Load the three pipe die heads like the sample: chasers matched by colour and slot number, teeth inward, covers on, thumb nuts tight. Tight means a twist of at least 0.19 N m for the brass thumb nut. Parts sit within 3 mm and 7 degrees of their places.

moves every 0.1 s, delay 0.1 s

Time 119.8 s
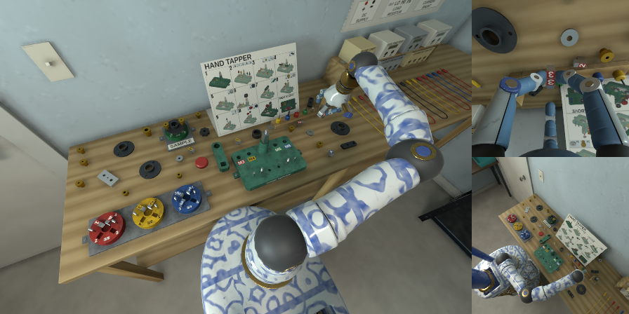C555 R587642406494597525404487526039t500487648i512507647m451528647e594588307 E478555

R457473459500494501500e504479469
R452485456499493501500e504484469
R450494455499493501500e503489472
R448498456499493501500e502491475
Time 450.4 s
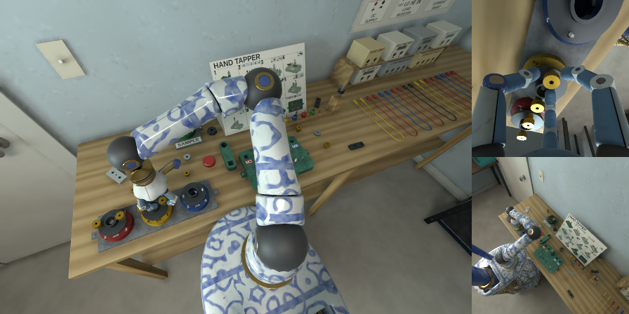C555 R439648308500600500527500404035t500475646i522513646m478513646e512570344 E478555

hold
R501500500501500500500t500501500i498499500m502499500
Rt500504500i496498500m504498500
R500500500500500500500
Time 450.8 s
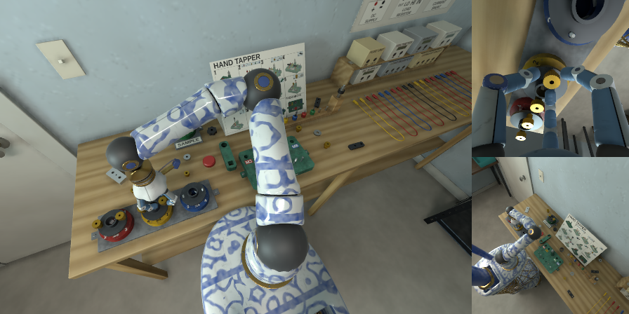C555 R439648308500600500528500404033t500475646i521512646m479512646e511571344 E478555

Rt500504500i496498500m504498500
Rt500504501i497498500m504498500
Rt500502499i496498498m504498498
Rt500510495i485491492m514492492
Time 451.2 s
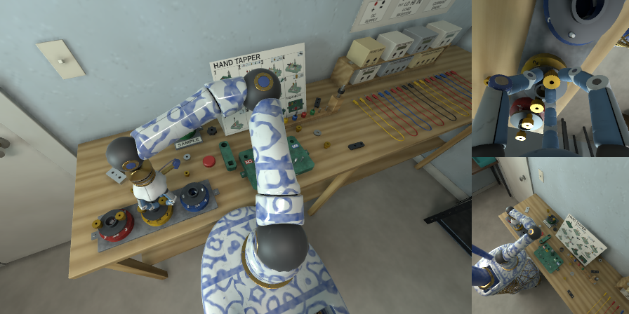C555 R439648308500600500528500404024t500480647i518511647m483510647e511571344 E478555

Rt500517490i475485483m523486484
Ri476486485m522487486
Rt500518490i471484480m526485482
R500498500500504500500t500521488i468483477m529485479
R501499501500523500500i468483476m529485478
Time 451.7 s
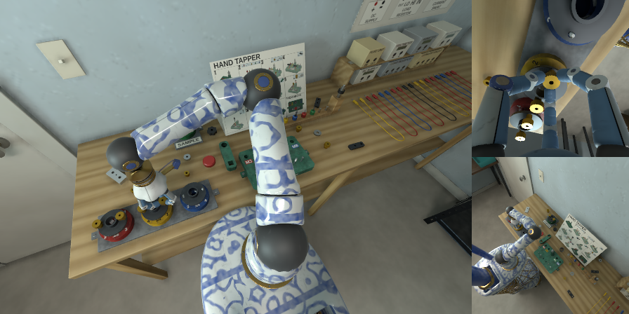C555 R439648308500600500528500404018t500484644i517509645m485508645e511571344 E478555

R501499501500543500500t500518490i471485480m526487482e503483490
R502498500500553501500t500513493i476488485m521490487
R502499500499556501500t500515491i474486482m524489484
R502499500499556500500t500517490i471485480m527488482e501477483
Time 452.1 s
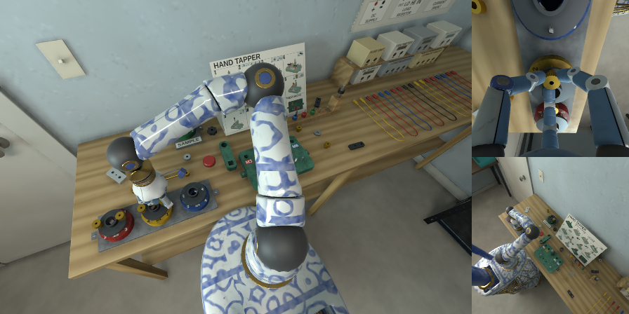C555 R439648309500600500486500401018t500484644i517509645m485507644e512564340 E478555

R502499500499556500500t500518489i470484478m528487480
R502499499500556500500m529487479e499477480
R502498498500555500500
R501498498500555501500t500518490
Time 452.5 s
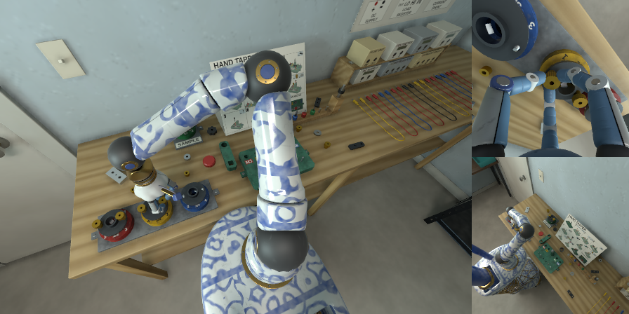C555 R440648309500600500412500452018t500485644i516509645m485507645e512554332 E478555

R501499498500556501500e497478475
R501499498499556501500
R501498498499555500500
R500498498499555500500i469484477m530488479e493483474
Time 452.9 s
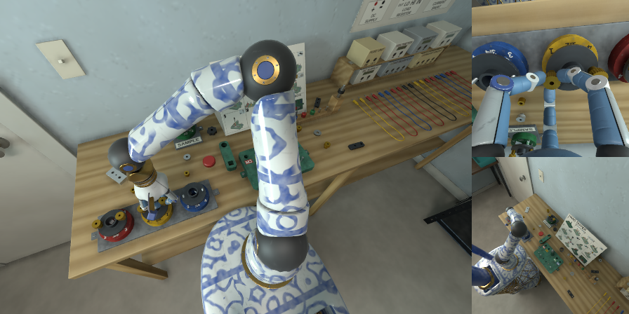C555 R440648308500600500405500532018t500485644i516509645m485507645e510545321 E478555

R500499498500555501500
R500499498500556501500e493487476
R499498498500556500500
R499498498499555500500
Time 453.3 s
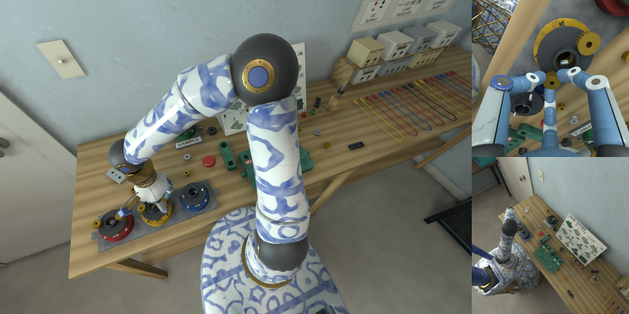C555 R440648308500600500450500586018t500485644i517509645m485508645e507539311 E478555

R499499498500555501500e494493481
R499499499500555501500t500517490i469485478m529488479
R499498499500555501500
R499498499500555500500
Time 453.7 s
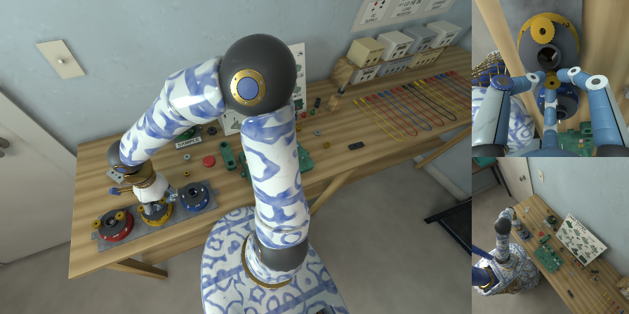C555 R440648308500600500539500592018t500485644i517509645m486508645e504536303 E478555

R499499500500556500500
R499499500500556501500e496498491
R499498500500552501500
R499499500500532500500
